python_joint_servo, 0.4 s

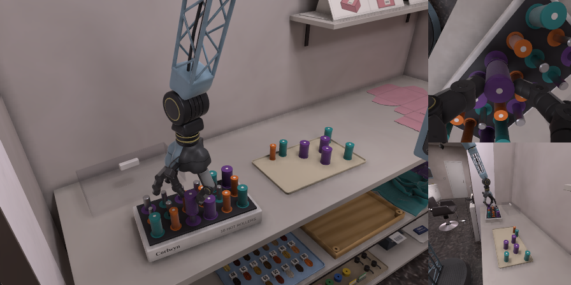R joints -39 64 -9 96 25 19 -18, 636 372 157, 5 4 -100, 87 49 6, 32, tips 0 -30 175, 30 94 176, 0 26 178, -30 96 176. Torso joints 874. Camera -17 663 750, 74 -43 -52, -53 -85 -5
arm.servo_j([-0.686, 1.115, -0.152, 1.672, 0.439, 0.330, -0.310])
arm.gripper.move(0.032)
arm.move_thumb(0.000, -0.030, 0.175)
arm.move_index(0.030, 0.094, 0.176)
arm.move_middle(0.000, 0.026, 0.178)
arm.move_ring(-0.030, 0.096, 0.176)
torso.move(0.874)

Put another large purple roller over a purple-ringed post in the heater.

arm.servo_j([-0.673, 1.175, -0.135, 1.636, 0.439, 0.300, -0.312])
arm.gripper.move(0.017)
arm.move_thumb(0.000, -0.019, 0.173)
arm.move_middle(0.000, 0.010, 0.173)
arm.move_ring(-0.030, 0.095, 0.176)
